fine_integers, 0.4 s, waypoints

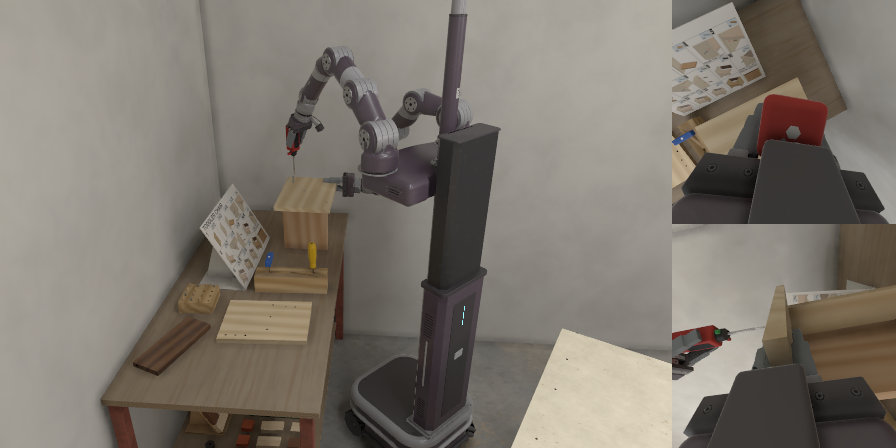R 560 0 1031, 73 68 0, 1 -1 -100, 22. L 620 115 1227, 42 3 -91, 13 -99 2, 46. Base. Camera -1075 1333 1908, 68 -58 -45, -65 -76 0
56022,6,103069,-14810,6267,-6515,2227,62035,11540,122714,-30540,-2038,-6762,4573,0,0,0

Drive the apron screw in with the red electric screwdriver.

55994,39,103168,-14722,6318,-6475,1195,62007,11514,122523,-30579,-1914,-6853,3580,1,-8,-6
